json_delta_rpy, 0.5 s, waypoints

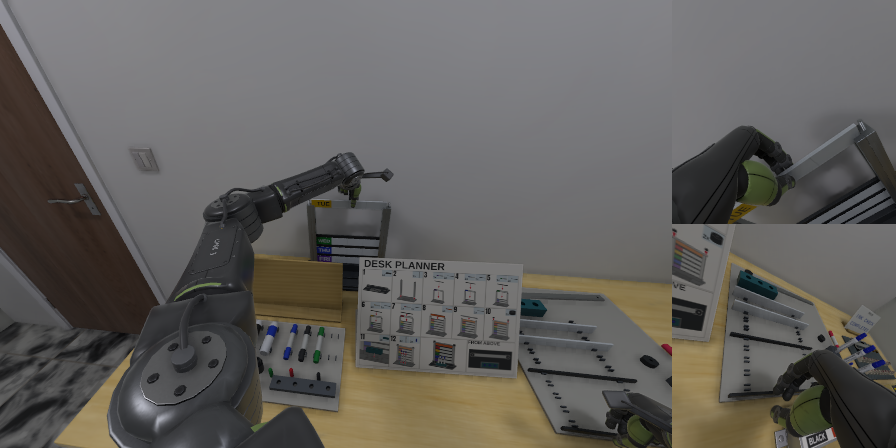R 626 -108 91, 0 1 -100, 97 23 1, 11, tips 14 34 125, 24 60 126, 6 60 125, -10 41 66, -22 40 59. L 563 621 315, 15 17 -97, -65 -72 -23, 0, tips 15 -41 124, 24 -54 125, 6 -54 126, -10 -43 56, -22 -42 51. Base. Head 53 31. Camera 78 74 680, 51 68 -52, 80 -60 0

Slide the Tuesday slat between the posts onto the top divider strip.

{"right": {"position": {"x": 0.2, "y": 0.3, "z": -0.2}, "thumb": {"thumb_x": 0.1, "thumb_y": 0.0, "thumb_z": 0.0}, "index": {"index_x": 0.0, "index_y": -0.1, "index_z": 0.0}, "middle": {"middle_x": 0.0, "middle_y": -0.1, "middle_z": 0.0}, "ring": {"ring_x": 0.0, "ring_y": 0.0, "ring_z": -0.7}, "little": {"little_x": -0.2, "little_y": 0.1, "little_z": 0.0}}, "left": {"position": {"x": 2.2, "y": 2.6, "z": -15.4}, "rotation": {"roll": -6.3, "pitch": 5.6, "yaw": -0.3}, "thumb": {"thumb_x": 8.0, "thumb_y": -49.1, "thumb_z": -35.0}, "index": {"index_x": -6.8, "index_y": 28.0, "index_z": -16.1}, "middle": {"middle_x": -2.8, "middle_y": 27.0, "middle_z": -19.0}, "ring": {"ring_x": -0.1, "ring_y": -0.2, "ring_z": -0.4}, "little": {"little_x": 0.6, "little_y": 0.7, "little_z": 0.6}}, "base": {"forward": 0.1, "left": 0.0, "turn_left": 0.0}}
